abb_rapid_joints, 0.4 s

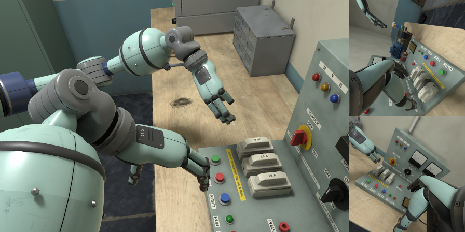R joints 107 22 -78 103 -108 98 -102, 531 -13 320, 0 0 -100, 100 0 0, 96, tips 15 -12 123, 21 106 124, 4 106 125, -13 107 122. L joints 70 40 -41 78 85 -73 -75, 698 241 232, 60 1 -80, -2 100 0, 70, tips 15 -4 125, 24 -89 126, 7 -89 125, -10 -40 66. Torso joints 424. Camera 547 -260 694, 2 73 -69, 100 -8 -6
T_ROB_R: MoveAbsJ [107.0,21.7,-78.0,103.0,-108.0,98.1,-102.0], vmax, fine, tool0;
T_ROB_R: g_MoveTo 96.0;
T_ROB_R: Set_thumb [14.9,-12.0,123.1];
T_ROB_R: Set_index [21.1,105.6,124.2];
T_ROB_R: Set_middle [3.9,106.3,125.3];
T_ROB_R: Set_ring [-12.6,106.7,121.6];
T_ROB_L: MoveAbsJ [69.9,40.3,-41.4,78.4,85.1,-72.6,-75.2], vmax, fine, tool0;
T_ROB_L: g_MoveTo 70.0;
T_ROB_L: Set_thumb [14.7,-4.3,124.7];
T_ROB_L: Set_index [24.2,-89.3,125.7];
T_ROB_L: Set_middle [6.8,-89.4,125.0];
T_ROB_L: Set_ring [-9.8,-40.1,65.7];
Set_torso [423.7];

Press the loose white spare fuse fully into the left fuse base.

Stop;
